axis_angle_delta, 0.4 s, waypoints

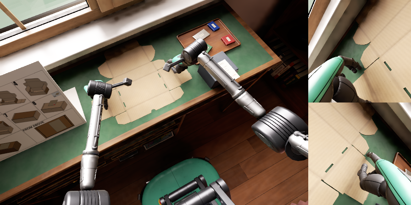R 563 -216 800, -31 -6 -95, 95 2 -31, 0, tips 32 83 87, 27 143 97, 5 40 64, -10 37 59, -21 38 54. L 626 146 802, -13 24 -96, -99 -2 12, 78, tips 15 0 125, 23 -93 126, 6 -93 125, -10 -40 66, -21 -39 60. Base. Camera 256 43 1476, 34 -12 -93, -45 -89 -5

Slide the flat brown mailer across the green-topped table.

right position: 0.0 0.0 -0.2; rotation: 0.33 0.94 0.10 0.1; thumb: 0.0 0.0 0.0; index: 0.0 0.0 0.0; middle: 0.0 -0.1 0.0; ring: 0.0 0.0 0.0; little: 0.0 0.0 0.0
left position: -0.1 0.0 -0.2; rotation: 0.00 0.99 -0.10 0.4; gripper: 7.9; thumb: 0.0 0.0 0.0; index: 0.1 0.0 0.0; middle: 0.0 0.0 0.0; ring: 0.0 0.1 0.0; little: 0.1 0.0 0.0
base: 0.0 0.0 0.0
